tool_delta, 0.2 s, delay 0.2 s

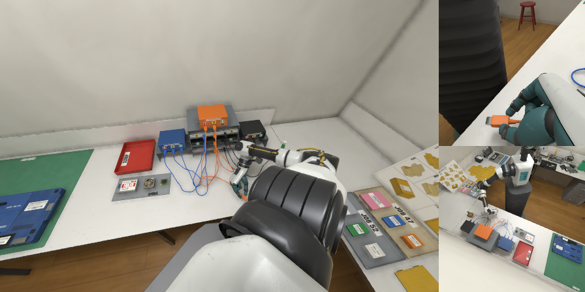R 113 700 302, 28 77 -57, -89 0 -45, 6, tips 16 32 124, 15 60 126, 7 45 63, -10 43 57, -22 42 52. Base. Head -50 48. Camera 748, 0 75 67, 100 0 0

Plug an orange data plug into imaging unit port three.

R519510469504504497494t500508498i501492497m500500500r500500501l500500499 B500500500 E501500
